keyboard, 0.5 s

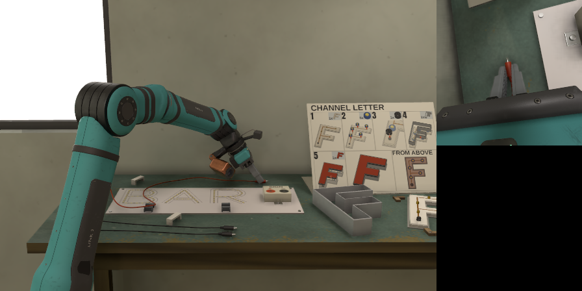R 135 522 1636, 57 82 1, 2 0 -100, 10. Camera 533, 0 24 97, 100 0 0

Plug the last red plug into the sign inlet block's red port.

> d2 r60 s31 i1 e6 j8 x10
